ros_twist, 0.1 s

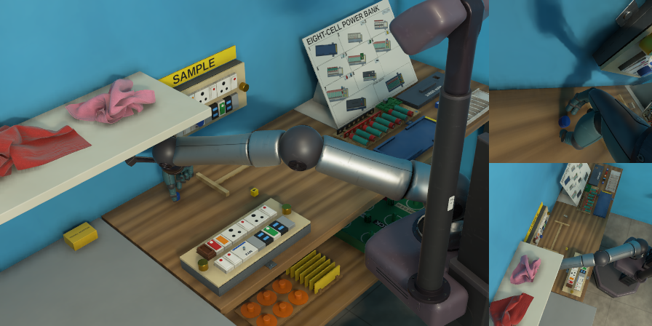R 627 436 26, 0 0 -100, 87 -50 0, 38, tips 15 20 124, 24 73 126, 7 73 125, -10 40 66, -22 39 60. Base. Camera -785 955 1148, 73 -38 -57, -50 -87 -5

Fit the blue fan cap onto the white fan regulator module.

twist: {linear: {x: 0.002, y: 0.002, z: -0.018}, angular: {x: 0.00, y: 0.00, z: 0.00}}
gripper: {position: 0.032}
thumb: {thumb_x: 0.002, thumb_y: 0.050, thumb_z: -0.011}
index: {index_x: 0.000, index_y: -0.030, index_z: -0.010}
middle: {middle_x: -0.003, middle_y: -0.029, middle_z: -0.012}
ring: {ring_x: 0.000, ring_y: 0.000, ring_z: 0.000}
little: {little_x: 0.000, little_y: 0.000, little_z: 0.000}
cmd_vel: {linear: {x: 0.000, y: 0.000}, angular: {z: 0.00}}
